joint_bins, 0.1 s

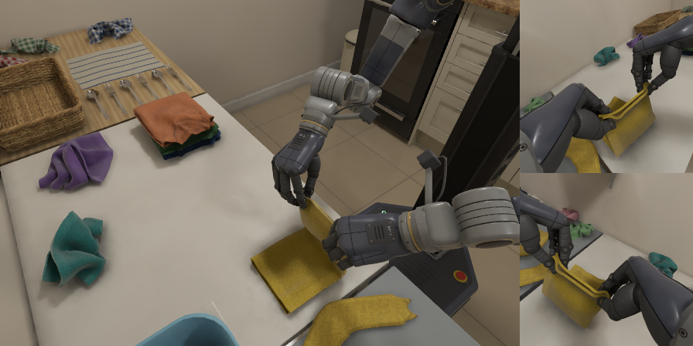R joints 13 27 -31 97 18 -67 20, 568 -47 899, 16 34 -93, 97 12 21, 0, tips 15 33 123, 21 47 125, 5 46 125, -13 47 121, -28 49 109. L joints 37 46 -60 84 61 -58 2, 573 60 898, -1 -41 -91, -87 45 -19, 0, tips 17 -38 125, 22 -53 126, 4 -50 126, -13 -47 122, -27 -49 110. Torso joints 557. Base. Camera 876 262 1415, -39 -58 -71, -82 57 0

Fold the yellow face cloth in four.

124 137 130 116 131 124 133 0 128 128 128 128 128 128 128 128 128 128 128 128 128 128 128 121 134 130 119 125 126 137 0 128 128 128 128 128 128 128 128 128 128 128 128 128 128 128 128 128 128 128
